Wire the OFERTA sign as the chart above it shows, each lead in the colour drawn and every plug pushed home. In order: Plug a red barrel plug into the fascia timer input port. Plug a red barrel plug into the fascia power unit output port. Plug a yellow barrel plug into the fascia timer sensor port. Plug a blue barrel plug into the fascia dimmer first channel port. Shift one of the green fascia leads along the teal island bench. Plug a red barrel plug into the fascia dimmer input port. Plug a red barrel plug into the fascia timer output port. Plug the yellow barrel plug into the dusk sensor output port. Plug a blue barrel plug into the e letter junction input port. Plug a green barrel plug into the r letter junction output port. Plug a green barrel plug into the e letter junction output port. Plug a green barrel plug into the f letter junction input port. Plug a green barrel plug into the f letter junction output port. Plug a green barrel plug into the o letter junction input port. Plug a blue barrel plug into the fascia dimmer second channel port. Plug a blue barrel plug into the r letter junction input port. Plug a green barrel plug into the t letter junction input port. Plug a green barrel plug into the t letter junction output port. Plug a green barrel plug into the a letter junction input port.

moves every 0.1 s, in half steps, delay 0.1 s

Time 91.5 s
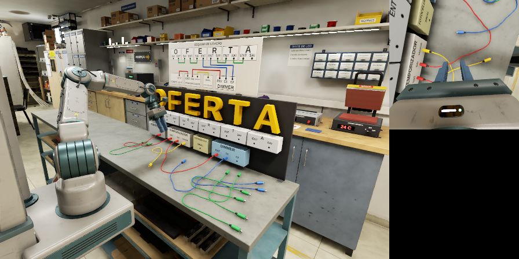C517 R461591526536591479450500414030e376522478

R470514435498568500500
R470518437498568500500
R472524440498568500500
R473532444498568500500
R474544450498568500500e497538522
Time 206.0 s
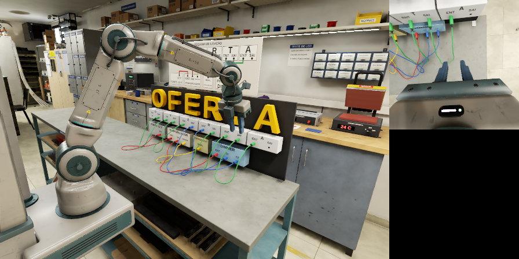C517 R543564448523594524574500433030e445488423

done
